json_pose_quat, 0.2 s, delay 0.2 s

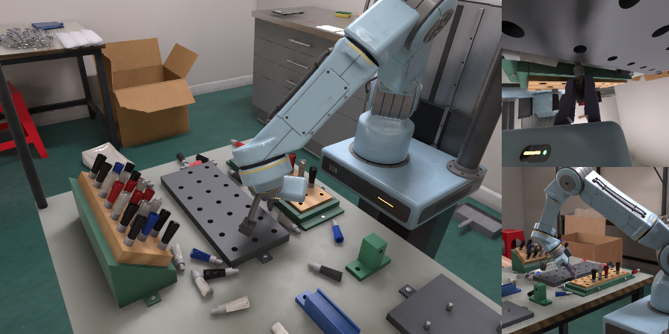R 491 44 848, -42 -42 -81, 71 -71 0, 13. Base. Camera 879 525 1307, -49 -69 -53, -83 56 3
{"arm": {"position": [0.491, 0.044, 0.848], "rotation": [0.118, 0.878, 0.365, -0.287], "gripper": 0.013}, "base": [0.000, 0.000, 0.000]}

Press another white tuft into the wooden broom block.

{"arm": {"position": [0.444, 0.034, 0.883], "rotation": [0.095, 0.905, 0.293, -0.294], "gripper": 0.000}}
